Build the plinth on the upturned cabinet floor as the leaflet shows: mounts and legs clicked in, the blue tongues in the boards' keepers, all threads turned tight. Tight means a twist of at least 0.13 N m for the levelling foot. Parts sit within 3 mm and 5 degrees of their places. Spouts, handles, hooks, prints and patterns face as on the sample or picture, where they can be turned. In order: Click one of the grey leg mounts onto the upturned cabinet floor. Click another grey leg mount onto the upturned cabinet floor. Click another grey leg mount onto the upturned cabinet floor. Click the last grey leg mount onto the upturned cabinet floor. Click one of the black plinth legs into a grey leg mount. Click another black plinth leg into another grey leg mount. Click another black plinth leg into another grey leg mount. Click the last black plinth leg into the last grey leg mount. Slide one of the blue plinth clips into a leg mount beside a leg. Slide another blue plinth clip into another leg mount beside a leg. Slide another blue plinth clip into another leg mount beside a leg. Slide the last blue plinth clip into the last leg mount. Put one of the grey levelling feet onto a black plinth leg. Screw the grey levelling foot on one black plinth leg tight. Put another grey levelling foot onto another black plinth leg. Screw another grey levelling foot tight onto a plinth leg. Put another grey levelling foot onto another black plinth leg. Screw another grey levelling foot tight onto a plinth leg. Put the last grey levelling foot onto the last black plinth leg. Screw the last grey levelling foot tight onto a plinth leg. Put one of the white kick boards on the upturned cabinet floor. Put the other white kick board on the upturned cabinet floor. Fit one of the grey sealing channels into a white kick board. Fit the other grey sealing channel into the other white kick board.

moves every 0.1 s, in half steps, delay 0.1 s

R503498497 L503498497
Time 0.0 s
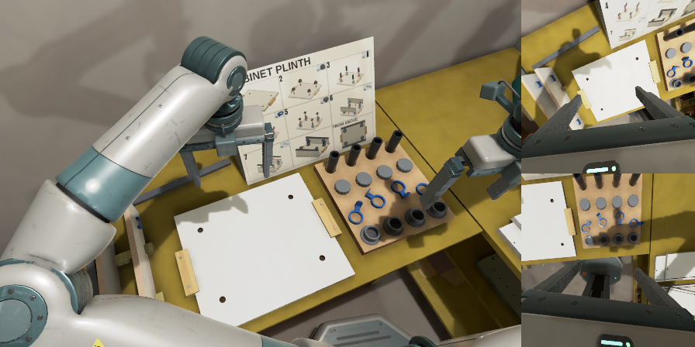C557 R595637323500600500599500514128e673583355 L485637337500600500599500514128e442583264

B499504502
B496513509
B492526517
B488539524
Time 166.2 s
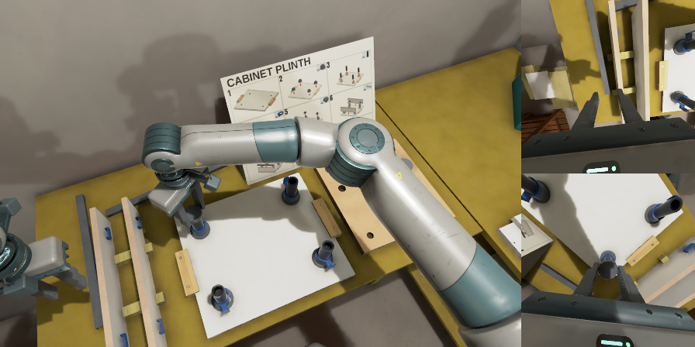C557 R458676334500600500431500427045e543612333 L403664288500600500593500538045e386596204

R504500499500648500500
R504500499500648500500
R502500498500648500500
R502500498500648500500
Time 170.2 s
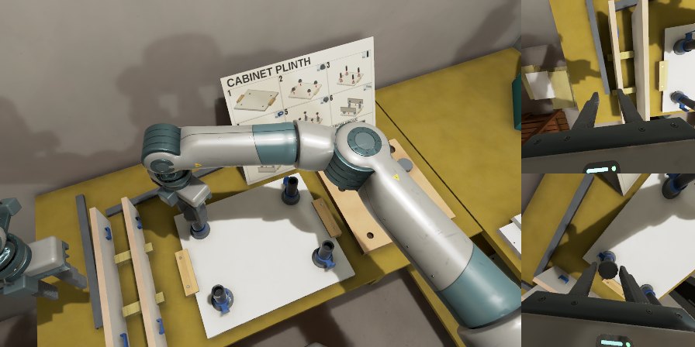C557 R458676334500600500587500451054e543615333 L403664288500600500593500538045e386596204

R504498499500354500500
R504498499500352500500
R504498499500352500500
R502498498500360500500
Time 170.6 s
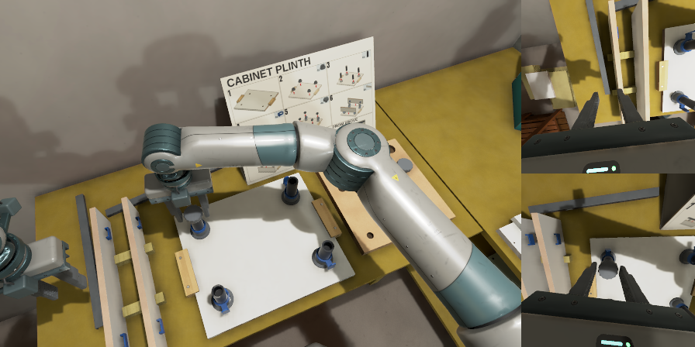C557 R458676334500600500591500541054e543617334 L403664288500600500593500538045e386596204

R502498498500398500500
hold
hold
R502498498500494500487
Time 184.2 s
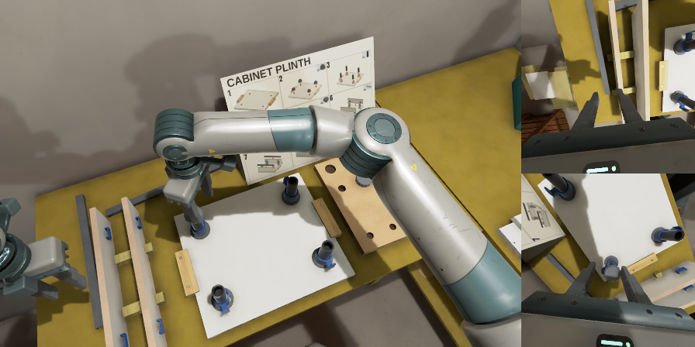C557 R466669337500600500473500404061e550609336 L403664288500600500593500538045e386596204

R610498533500450500500
R612504533498450500500
R612506533498450498500
R612508532498450498500
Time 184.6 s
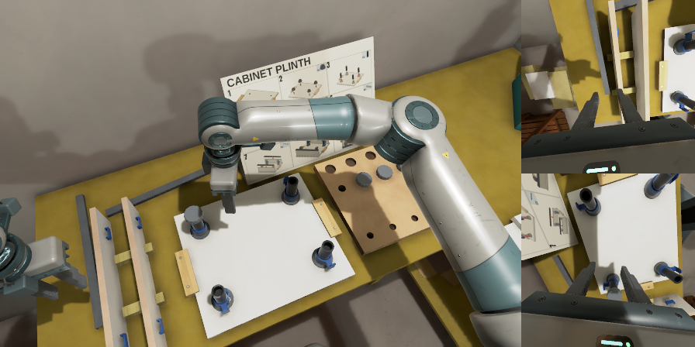C557 R484668342499600500501500400061e567610344 L403664288500600500593500538045e386596204

R612508532500450498500
R612508532500450500500
R612508533500450500500
R612508533500450500500
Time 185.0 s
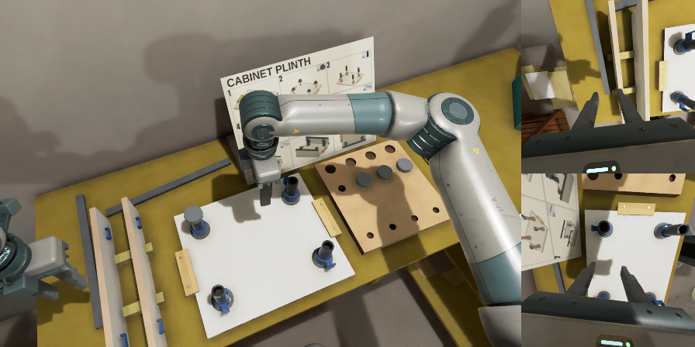C557 R504670349499600500533501406061e589613349 L403664288500600500593500538045e386596204

R610508533500448498500
R612508533500448498500
R612510533498450498500
R612510533498450498500e597512494
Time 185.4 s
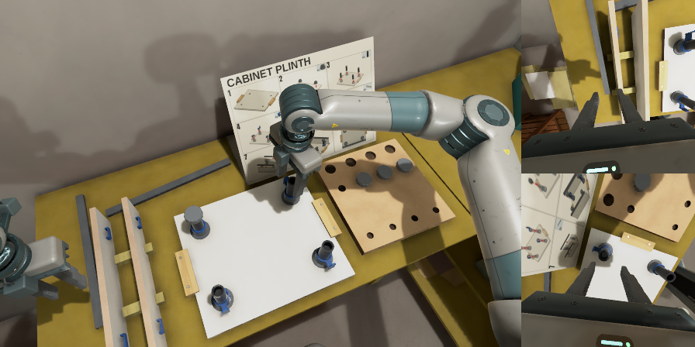C557 R519672354500600501556501417061e602615349 L403664288500600500593500538045e386596204

R612508533500450500500
R610508531500448500500
R612508532500450500500
R610508533500450498500
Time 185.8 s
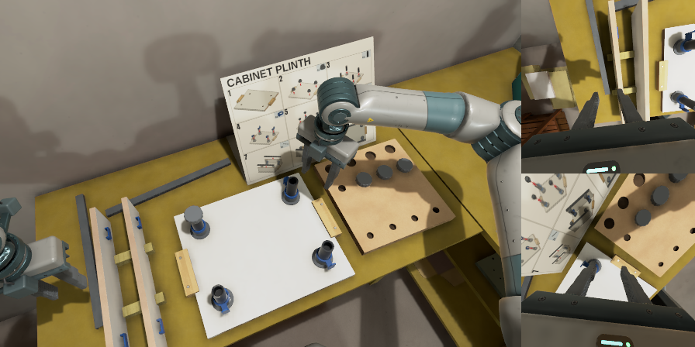C557 R537673359500600500577501437061e619618348 L403664288500600500593500538045e386596204

R610510533500450498500
R610514533500448500500
R610518533500448500500
R608526533500450500500
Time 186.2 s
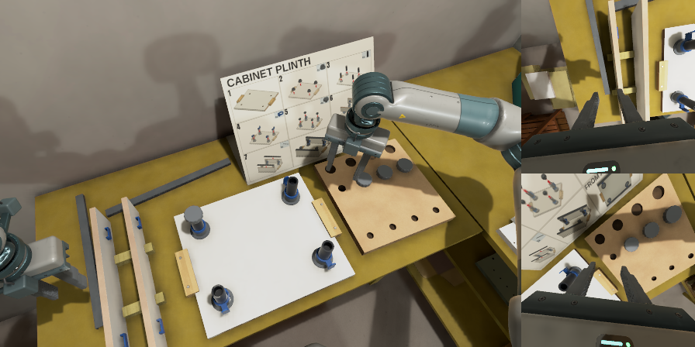C557 R557676366499600500594501465061e639622343 L403664288500600500593500538045e386596204

R600540529500452498500
R585556524500456498500e561528472
R564562517500466498500e543524478
R537558510
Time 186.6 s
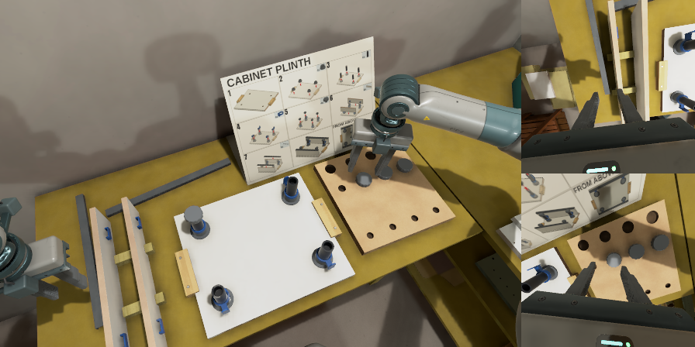C557 R570682370500600500599500487061e648625339 L403664288500600500593500538045e386596204

R518542504500490500500
hold
hold
hold
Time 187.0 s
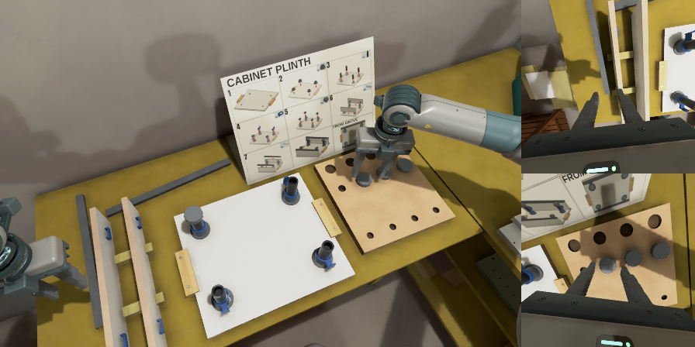C557 R574689371500600500600500493061e652628337 L403664288500600500593500538045e386596204

hold
hold
hold
R498498498
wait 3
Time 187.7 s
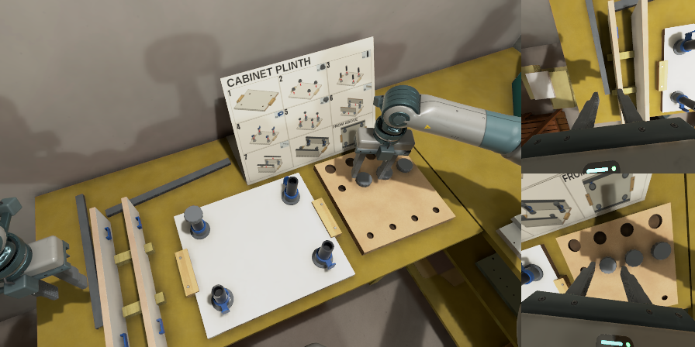C557 R573689371500600500600500494061e652628337 L403664288500600500593500538045e386596204

hold
R500506500
R500514500
R500528500
R500534498
R502534498
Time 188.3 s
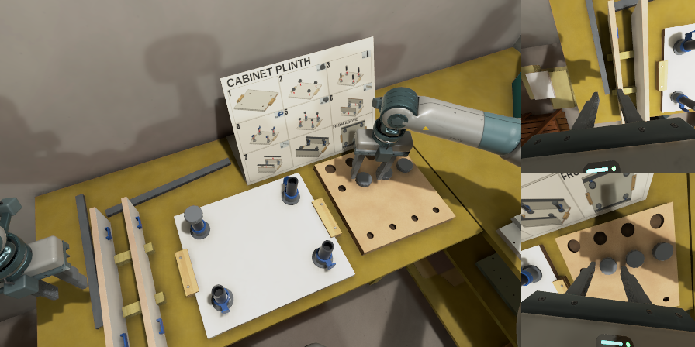C557 R573692371500600500600500494061e651630337 L403664288500600500593500538045e386596204

R502528498
hold
R500506498
hold
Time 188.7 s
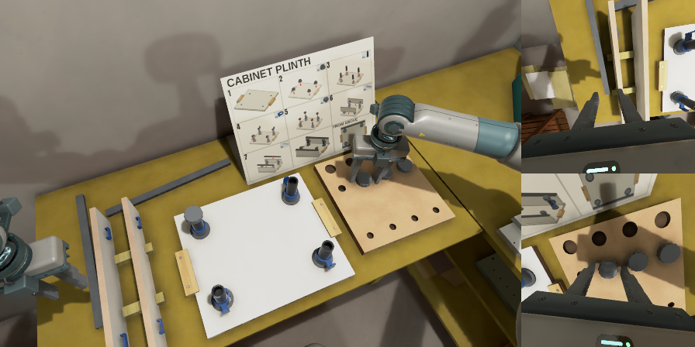C557 R573697371500600500600500494061e651631337 L403664288500600500593500538045e386596204

R500500498500500500460
R500498498500500500460
R502498498500500500460
R502498498502500500490
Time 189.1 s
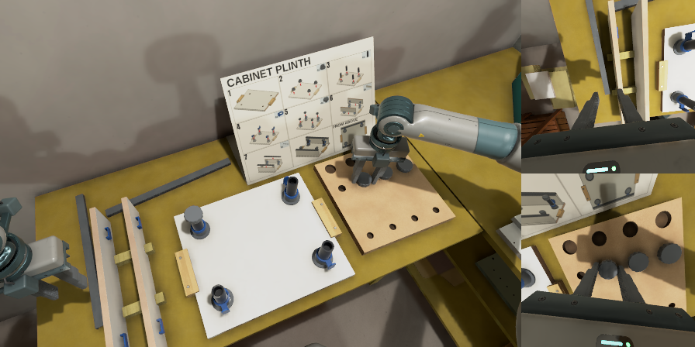C557 R573697371500600500600500493044e651631337 L403664288500600500593500538045e386596204

R502498498502500500490
R500498498500500500490
hold
hold
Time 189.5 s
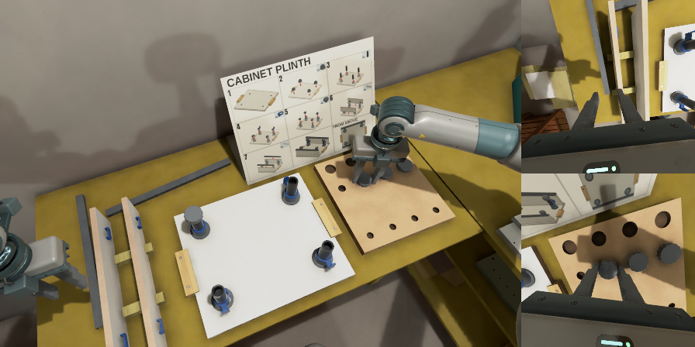C557 R573697371500600500600500493044e652631337 L403664288500600500593500538045e386596204

hold
hold
hold
R502486498
R500472498
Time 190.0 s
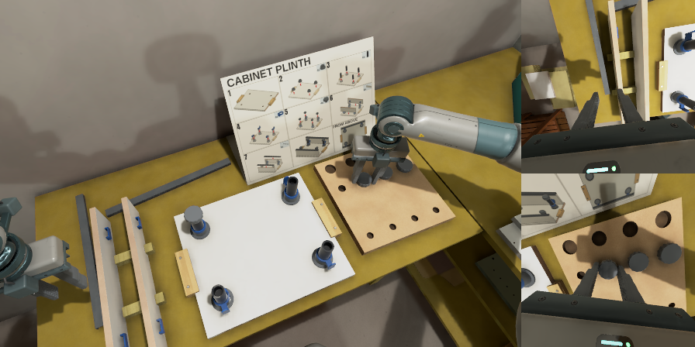C557 R573697371500600500600500494044e651631337 L403664288500600500593500538045e386596204

R491454492502494500500
R479444481500484500500
R459444463500470500500
R442450447500460500500
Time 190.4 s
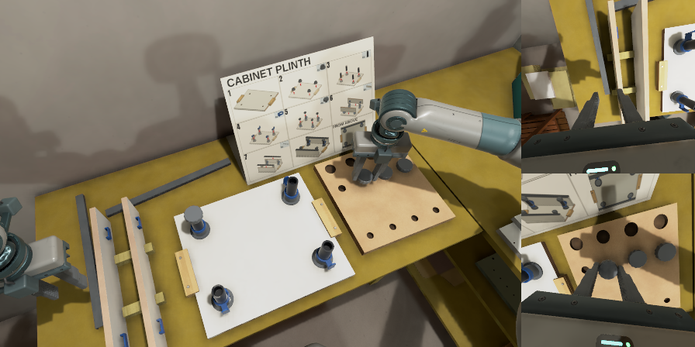C557 R571690369500600500600500499044e651629337 L403664288500600500593500538045e386596204

R427458438500454500500
R422466433500452500500e437478528
R419472430500450500500
R419476428500450500500
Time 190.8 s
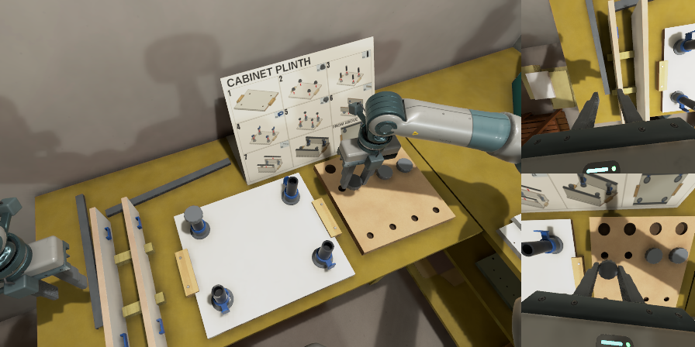C557 R560683360500600500597500524044e644626341 L403664288500600500593500538045e386596204

R419478428498450500500
R419478428498450500500
R419480428500450500500
R419480428500450500500
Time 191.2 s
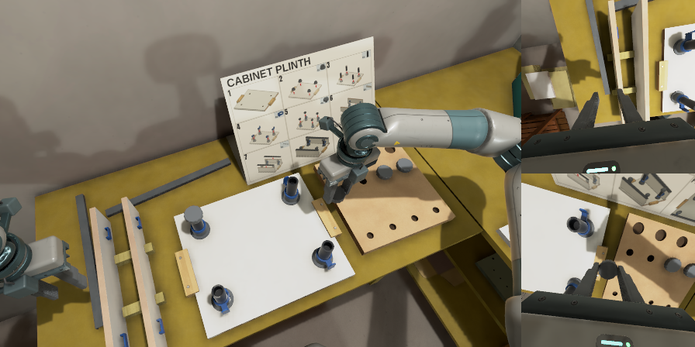C557 R544679347500600500585499553044e628623346 L403664288500600500593500538045e386596204

R419480428500450500500
R419480430500450502500e409484516
R419480430500452502500
R419480428498452502500
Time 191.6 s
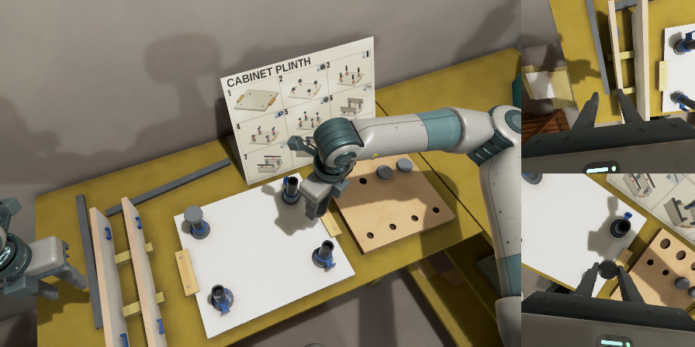C557 R532677337500600501569499573044e617621349 L403664288500600500593500538045e386596204

R419480428498450500500
R419480428500450500500
R419480430500450500500
R419480428500450502500
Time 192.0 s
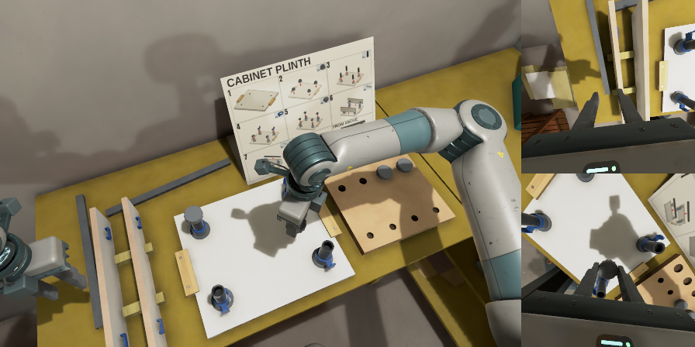C557 R519674325501600500546499589044e601619350 L403664288500600500593500538045e386596204

R419480428500450502500
R419480428500450502500
R419478428500450500500e394482480
R419480430500450500500
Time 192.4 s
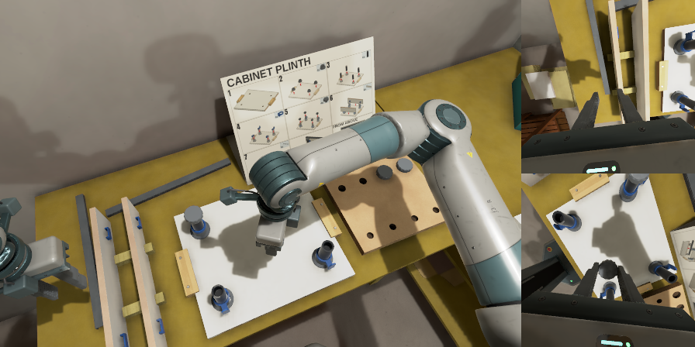C557 R505671314500600500519500598044e583617348 L403664288500600500593500538045e386596204

R419480428500450500500
R421482428500450502500
R419484428500450502500
R421488430500452502500
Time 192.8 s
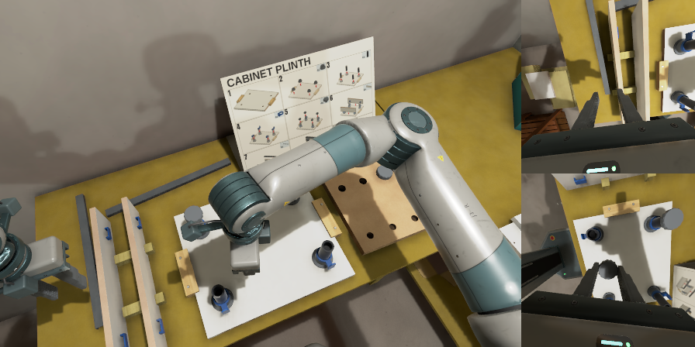C557 R491668302501600500490500600044e566614344 L403664288500600500593500538045e386596204

R422496433500456502500
R429504438500462502500
R451514453500474502500
R471520472
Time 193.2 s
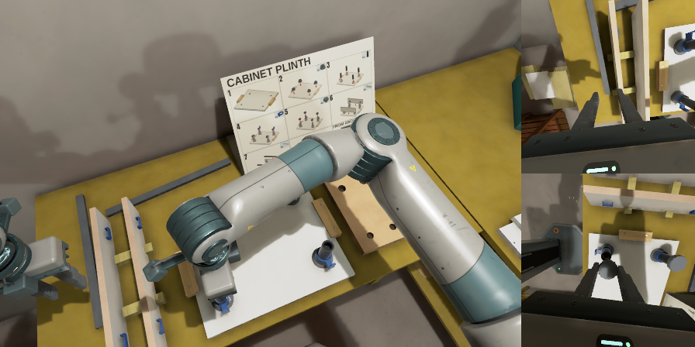C557 R478668292501600500466500594044e550614337 L403664288500600500593500538045e386596204

R490518488
R499510496
hold
hold
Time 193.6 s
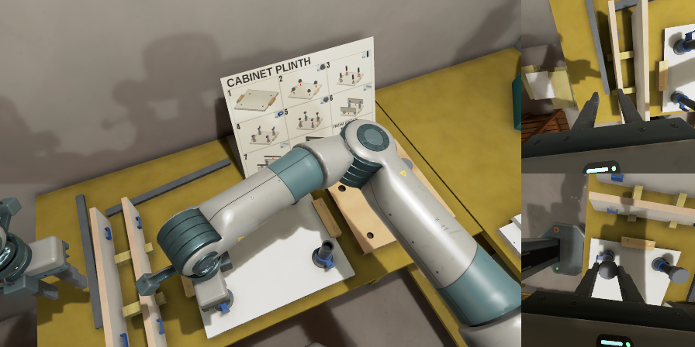C557 R476670289500600500463500593044e546616335 L403664288500600500593500538045e386595204

hold
hold
hold
R504498499
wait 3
R504502499500496500500
R504508499500490500500
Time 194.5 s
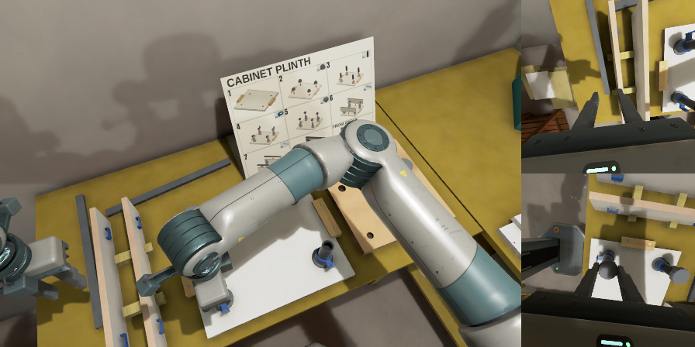C557 R476671289500600500463500593044e546616335 L403664288500600500593500538045e386595204

R504514501500478500500
R502516500500470500500
R502516498500474500500
R502516498502492500500
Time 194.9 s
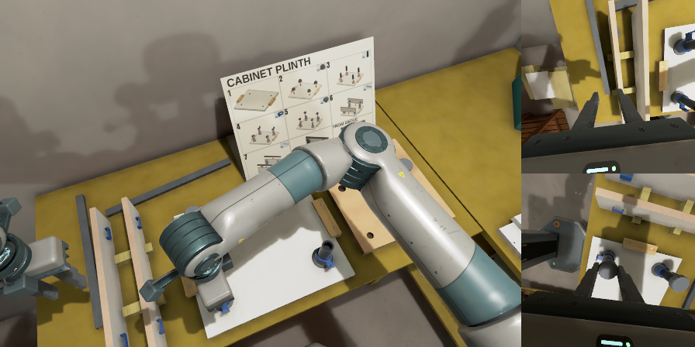C557 R476673290500600500452500588044e546618336 L403664288500600500593500538045e386595204

R502512498502538500500
R502506498502584500500
R504504499500618500500
R504504501500634500500
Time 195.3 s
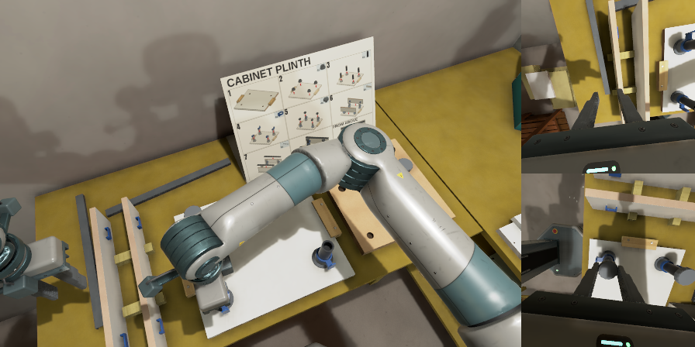C557 R476675289500600500474500596044e546618336 L403664288500600500593500538045e386595204

R504504501500640500500e500484498
R504504499500642500500
R504502499500642500500
R504502499500642500500
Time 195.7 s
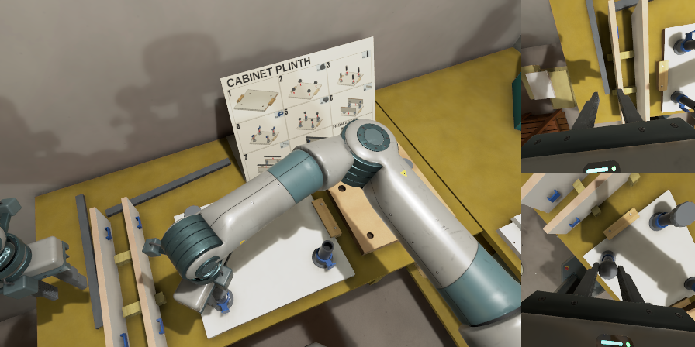C557 R476675289500600500549500587044e547616336 L403664288500600500593500538045e386596204

R504502499500642500500
R504502499500642500500
R504502499500642500500
R504502499500644500500e501476496
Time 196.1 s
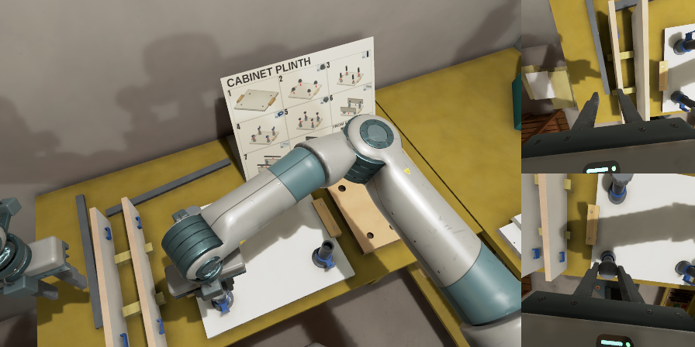C557 R476675289500600500596500527044e547613335 L403664288500600500593500538045e386596204

R504502499500644500500
R504502499500642500500
R504502499500642500500
R504502499500642500500
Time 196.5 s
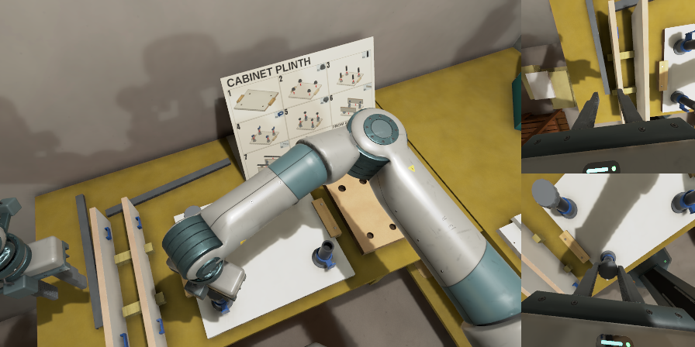C557 R476675289500600500586500450044e548608335 L403664288500600500593500538045e386595204

R502502498500644500500
R502502498500642500500e500470492
R502502498500642500500
R504502499500642500500
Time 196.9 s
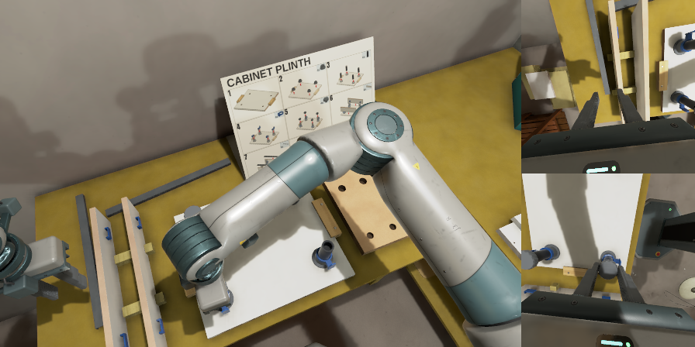C557 R476675289500600500525500403044e548604334 L403664288500600500593500538045e386596204

R504502499500644500500
R504502501500644500500
R504502501500642500500
R502502498500642500500
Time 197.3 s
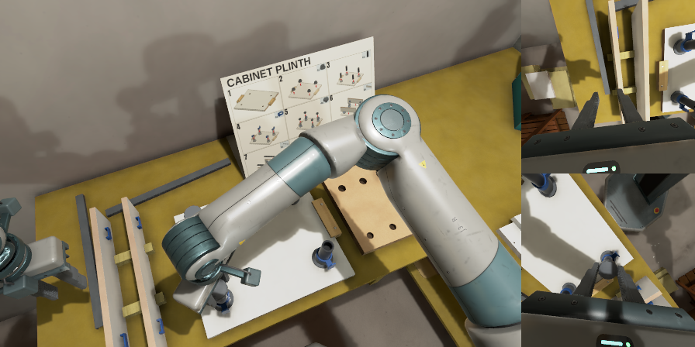C557 R476675289500600500448500415044e549598333 L403664288500600500593500538045e386596204

R502502498500642500500e501460486
R502502498500642500500
R504500499500642500500
R504500499500644500500
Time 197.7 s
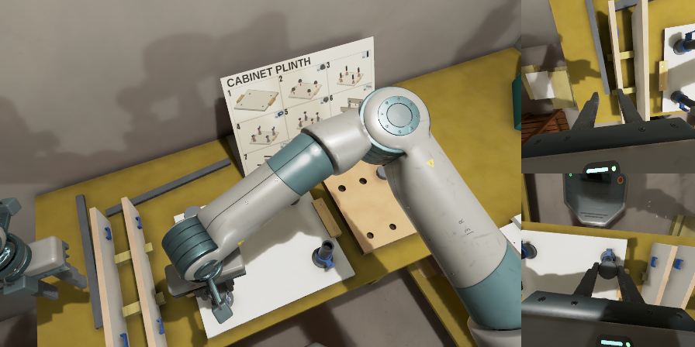C557 R476675289500600500401500487044e549590330 L403664288500600500593500538045e386596204

R504500501500644500500
R504500501500634500500
R504500499500596500500
R502500498500554500500
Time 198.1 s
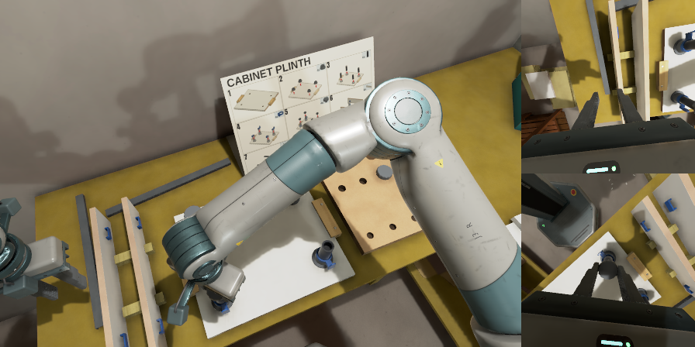C557 R476675289500600500415500552044e549585327 L403664288500600500593500538045e386596204

hold
hold
hold
hold
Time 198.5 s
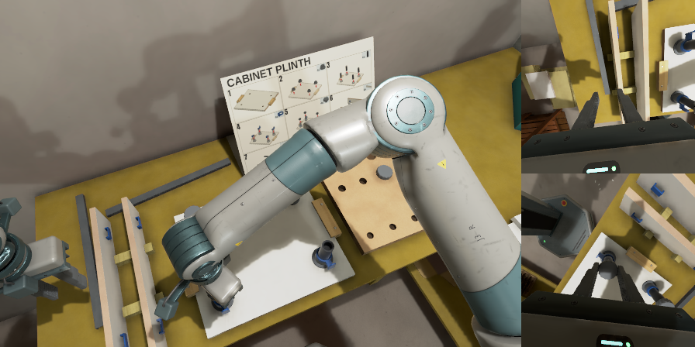C557 R476675289500600500424500565044e549582326 L403664288500600500593500538045e386596204

R504500501500500500510
hold
hold
R502498498
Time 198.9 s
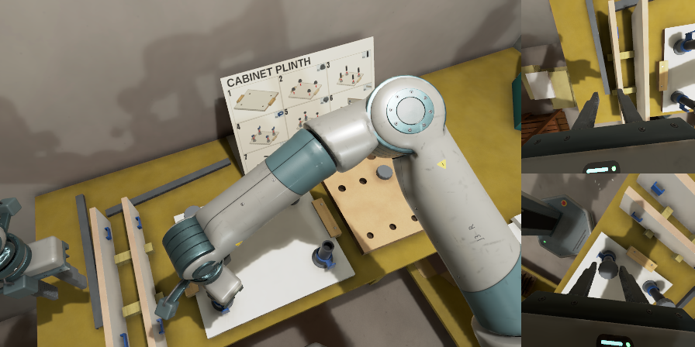C557 R476675290500600500424500565054e549583326 L403664288500600500593500538045e386596204

R502498498500474500500
R502498498500430500500
R502498498500390500500
R502498498500366500500
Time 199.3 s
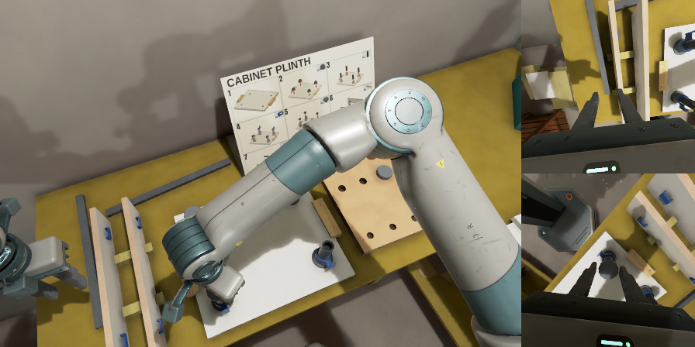C557 R476675289500600500412500548054e549584327 L403664288500600500593500538045e386596204

R502498498500356500500
R502498498500354500500
R502498498500352500500
R502498500500352500500
